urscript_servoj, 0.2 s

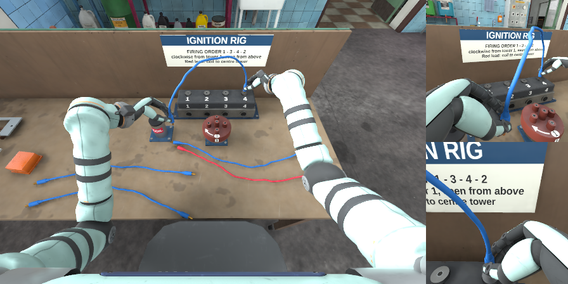R joints 44 14 -2 74 46 -65 63, 675 -136 132, 24 66 -71, 94 -33 1, 7, tips 13 28 104, 18 49 105, 4 47 104. L joints 20 12 5 125 75 -104 73, 460 136 193, 3 -73 -68, -100 -5 0, 7, tips 12 -29 105, 18 -50 106, 4 -47 105. Torso joints 272. Base. Head 0 52. Camera 116 0 586, 54 0 -84, 0 -100 0
servoj([0.7690, 0.2381, -0.0417, 1.2838, 0.8061, -1.1328, 1.0912]) # right
rq_move(232) # right
set_thumb([0.013, 0.028, 0.104]) # right
set_index([0.018, 0.049, 0.105]) # right
set_middle([0.004, 0.047, 0.104]) # right
servoj([0.3411, 0.2060, 0.0943, 2.1843, 1.3100, -1.8180, 1.2777]) # left
rq_move(232) # left
set_thumb([0.012, -0.029, 0.105]) # left
set_index([0.018, -0.050, 0.106]) # left
set_middle([0.004, -0.047, 0.105]) # left
set_torso([0.272])
set_base([0.000, 0.000, 0.0000])
set_head([0.0005, 0.9023])

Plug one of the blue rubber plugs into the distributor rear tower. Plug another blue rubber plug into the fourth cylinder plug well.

servoj([0.7615, 0.2328, -0.0475, 1.2673, 0.7968, -1.1085, 1.0784]) # right
rq_move(255) # right
set_thumb([0.015, 0.054, 0.093]) # right
set_index([0.017, 0.032, 0.097]) # right
set_middle([0.004, 0.037, 0.099]) # right
servoj([0.3426, 0.2062, 0.0949, 2.1823, 1.3105, -1.8176, 1.2771]) # left
rq_move(255) # left
set_thumb([0.014, -0.041, 0.102]) # left
set_index([0.017, -0.041, 0.103]) # left
set_middle([0.004, -0.042, 0.102]) # left
set_head([-0.0020, 0.9005])
